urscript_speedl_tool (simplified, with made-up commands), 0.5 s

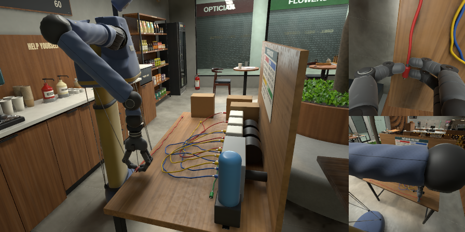R -215 603 917, -3 100 -6, 98 1 -18, 6, tips 0 -15 157, 15 13 159, -15 15 161. Base. Camera 637, -2 34 94, 100 5 0

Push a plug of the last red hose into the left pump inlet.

speedl(in_tool([0.018, 0.015, -0.086, 0.01, 0.00, -0.08]), a=5)
rq_move(255)
set_thumb([0.000, 0.006, -0.002])
set_index([0.000, -0.005, -0.002])
set_middle([0.000, -0.004, -0.002])
set_base([0.000, 0.000, 0.000])
